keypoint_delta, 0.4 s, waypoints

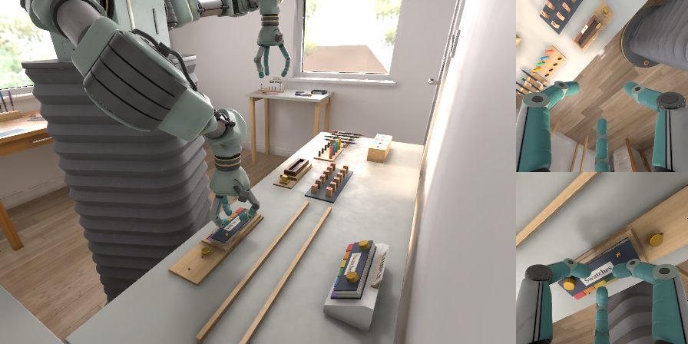R -76 410 586, 0 100 0, -100 0 8, 34, tips 0 -25 132, 22 12 132, -22 13 133. L 43 106 1059, 1 100 0, -71 0 -70, 75, tips 0 46 146, 39 -23 146, -39 -23 146. Base. Camera 460, -1 43 90, 100 3 0

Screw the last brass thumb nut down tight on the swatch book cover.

R473500464477501544526501455t500500500i500500500m500500500 L500500500503500503497500497t500500500i501500500m499500500 B500500500
